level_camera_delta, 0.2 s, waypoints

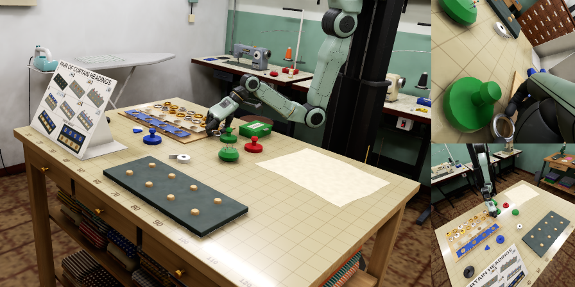R 43 591 1565, -20 96 19, -76 -3 -65, 22, tips 22 27 128, 22 85 130, 8 52 84, -13 49 75. Base. Camera 595, 3 37 93, 100 -7 0

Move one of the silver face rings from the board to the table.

R500500500500500500485t500502499i500498499m500500496r500500497 B500500500
